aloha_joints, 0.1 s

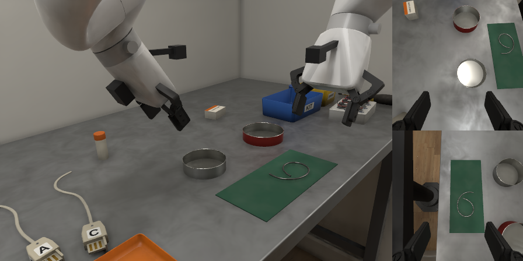R joints -37 -32 40 151 54 65 -114, 384 -208 118, 5 45 -89, 99 -10 0, 89. L joints 23 35 2 82 33 59 -90, 619 -29 123, -8 -49 -87, -99 15 0, 89. Camera 198 350 311, 63 -69 -37, -75 -66 -5
[0.396, 0.604, 0.038, 1.425, 0.568, 1.037, -1.574, 1.00, -0.650, -0.565, 0.697, 2.633, 0.936, 1.141, -1.991, 1.00]

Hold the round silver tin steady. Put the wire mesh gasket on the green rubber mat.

done
